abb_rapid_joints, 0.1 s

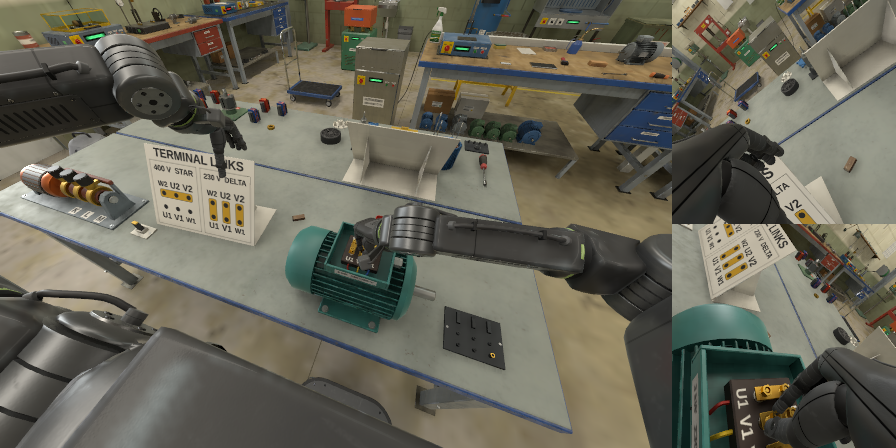R joints 83 24 -94 119 49 -65 59, 422 63 237, 0 1 -100, 71 71 1, 0, tips 13 31 105, 13 49 106, 6 37 56, -8 35 50, -18 34 45. L joints 8 109 4 125 83 -64 53, 443 370 404, 0 0 -100, -98 -21 0, 81, tips 13 10 103, 18 -89 104, 3 -90 105, -11 -90 102, -24 -88 86. Torso joints 813. Base. Camera 126 27 678, 61 21 -77, 33 -94 0
T_ROB_R: MoveAbsJ [82.9,24.1,-94.4,119.3,49.3,-64.7,58.9], vmax, fine, tool0;
T_ROB_R: g_MoveTo 0.0;
T_ROB_R: Set_thumb [12.5,30.6,104.9];
T_ROB_R: Set_index [13.2,48.8,105.7];
T_ROB_R: Set_middle [5.6,36.8,55.9];
T_ROB_R: Set_ring [-8.2,35.0,49.6];
T_ROB_R: Set_little [-18.0,34.4,44.8];
T_ROB_L: MoveAbsJ [7.6,109.1,3.8,124.5,83.5,-63.9,52.8], vmax, fine, tool0;
T_ROB_L: g_MoveTo 80.6;
T_ROB_L: Set_thumb [12.6,10.4,103.3];
T_ROB_L: Set_index [17.7,-89.0,104.3];
T_ROB_L: Set_middle [3.4,-89.5,105.3];
T_ROB_L: Set_ring [-10.5,-90.1,102.1];
T_ROB_L: Set_little [-23.7,-87.9,85.7];
Set_torso [812.6];
Set_base [0.0,0.0,0.0];

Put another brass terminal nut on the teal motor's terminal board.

T_ROB_R: MoveAbsJ [82.4,24.0,-94.6,119.3,48.6,-64.6,59.2], vmax, fine, tool0;
T_ROB_R: Set_thumb [13.3,39.3,102.1];
T_ROB_R: Set_index [14.2,40.7,103.1];
T_ROB_R: Set_middle [5.6,36.8,55.7];
T_ROB_R: Set_ring [-8.4,34.8,50.0];
T_ROB_R: Set_little [-17.2,34.4,45.5];
